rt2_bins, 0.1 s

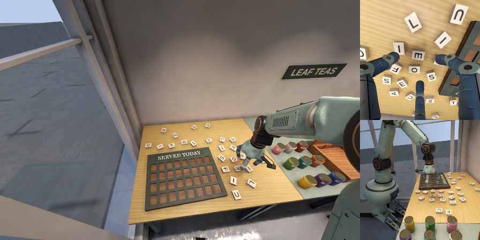R 412 -68 109, 0 0 -100, 6 100 0, 71, tips 0 -50 147, 35 20 147, -35 20 147. Base. Camera 62 220 671, 74 9 -66, 12 -99 0

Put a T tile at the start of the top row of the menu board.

0 135 132 127 129 128 127 161 128 132 128 128 128 128 128 128 128 128 128 128
